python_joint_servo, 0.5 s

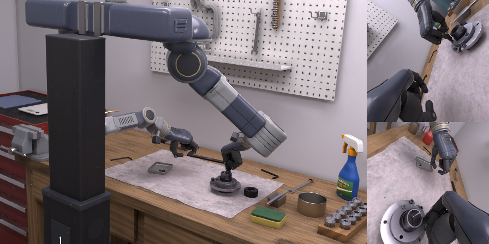R joints 48 49 -88 71 84 -60 -65, 485 -133 63, 0 0 -100, 19 98 0, 0, tips 21 44 80, 18 46 124, 6 44 74, -10 40 66, -22 39 60. L joints 56 -3 -63 92 29 -42 -62, 494 70 72, 42 1 -91, -61 74 -27, 8, tips 17 -30 106, 18 -64 108, 7 -43 74, -10 -40 66, -21 -39 60. Torso joints 788. Base. Camera -932 -956 677, 78 57 -26, 60 -80 4
right.servo_j([0.832, 0.861, -1.529, 1.241, 1.463, -1.045, -1.133])
right.gripper.move(0.000)
right.move_thumb(0.021, 0.044, 0.080)
right.move_index(0.018, 0.046, 0.124)
right.move_middle(0.006, 0.044, 0.074)
right.move_ring(-0.010, 0.040, 0.066)
right.move_little(-0.022, 0.039, 0.060)
left.servo_j([0.984, -0.060, -1.102, 1.613, 0.504, -0.741, -1.084])
left.gripper.move(0.008)
left.move_thumb(0.017, -0.030, 0.106)
left.move_index(0.018, -0.064, 0.108)
left.move_middle(0.007, -0.043, 0.074)
left.move_ring(-0.010, -0.040, 0.066)
left.move_little(-0.021, -0.039, 0.060)
torso.move(0.788)
base.move(0.000, 0.000, 0.000)

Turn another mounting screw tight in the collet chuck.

right.servo_j([1.092, 0.537, -1.631, 1.584, 0.477, -0.917, 0.101])
right.move_index(0.017, 0.053, 0.126)
left.servo_j([0.982, -0.051, -1.107, 1.611, 0.502, -0.740, -1.072])
left.gripper.move(0.009)
left.move_index(0.018, -0.063, 0.108)
